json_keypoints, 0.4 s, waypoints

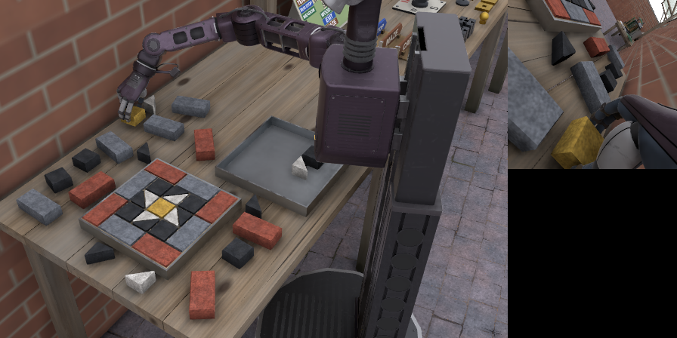R 646 -215 45, 24 -9 -97, 34 94 0, 45, tips 13 10 105, 20 68 105, 6 68 105, -8 34 49, -18 34 45. Base. Camera 108 1079 1002, 11 -75 -65, -99 -15 0
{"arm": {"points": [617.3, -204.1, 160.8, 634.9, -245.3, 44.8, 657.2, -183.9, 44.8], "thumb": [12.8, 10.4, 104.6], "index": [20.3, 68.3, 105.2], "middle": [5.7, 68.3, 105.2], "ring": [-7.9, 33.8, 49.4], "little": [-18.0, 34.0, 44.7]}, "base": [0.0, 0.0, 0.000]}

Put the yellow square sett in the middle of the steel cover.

{"arm": {"points": [592.2, -205.0, 211.1, 612.0, -239.5, 95.1, 629.7, -192.1, 95.1], "thumb": [13.5, 25.6, 102.7], "index": [19.2, 61.3, 104.5], "middle": [5.3, 60.2, 103.4], "ring": [-8.0, 34.3, 47.9], "little": [-18.1, 35.2, 42.4]}, "base": [-0.3, 0.0, 0.000]}
